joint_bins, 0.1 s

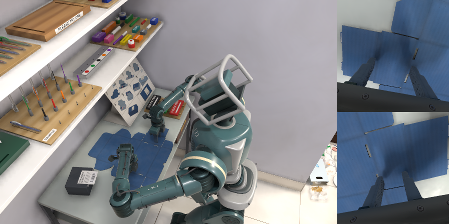R joints 71 42 -88 112 73 -85 71, 400 -147 781, 0 1 -100, -1 -100 -1, 37. L joints 77 38 -94 104 77 -81 67, 431 142 780, 0 0 -100, 0 -100 0, 71. Torso joints 324. Base. Camera -53 819 1984, 27 -68 -68, -93 -36 -1

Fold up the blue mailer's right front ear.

127 137 127 139 126 129 129 5 128 117 128 125 128 127 136 232 128 128 128 128
